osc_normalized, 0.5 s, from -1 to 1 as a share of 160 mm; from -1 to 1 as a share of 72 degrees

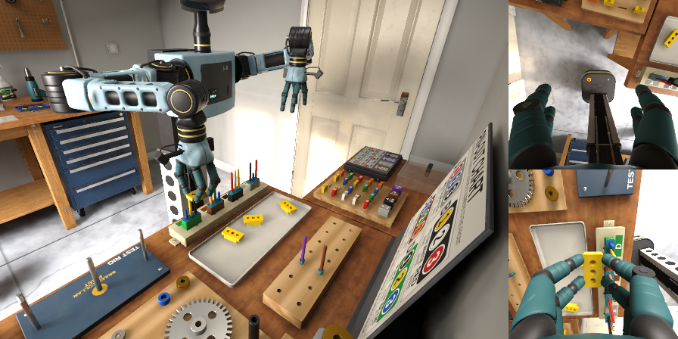R 368 -445 150, 1 0 -100, -97 22 -1, 21, tips 19 -19 130, 19 18 131, -19 18 131, -19 -19 131. L 407 68 261, 0 0 -100, 0 -100 0, 112, tips 19 66 131, 19 -66 131, -19 -66 131, -19 66 131. Base. Camera 738 -849 482, -42 78 -46, 88 48 2

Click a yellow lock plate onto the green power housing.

[-0.110, 0.026, -0.049, 0.000, 0.000, 0.000, 0.89, 0.000, 0.000, 0.000, 0.000, 0.000, 0.000, 0.000, 0.000, 0.000, 0.000, 0.000, 0.000, 0.000, -0.001, 0.000, 0.000, 0.000, 0.000, -1.00, 0.000, 0.000, 0.000, 0.000, 0.000, 0.000, 0.000, 0.000, 0.000, 0.000, 0.000, 0.000, 0.000, 0.000, 0.000]
